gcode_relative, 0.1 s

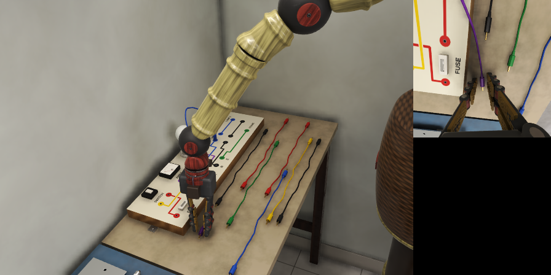R 616 310 26, -2 11 -99, -98 -20 0, 25. Base. Camera 145 1004 878, 43 -71 -55, -88 -46 -9

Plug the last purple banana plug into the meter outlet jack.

G91 G1 X0.7 Y0.0 Z-3.2
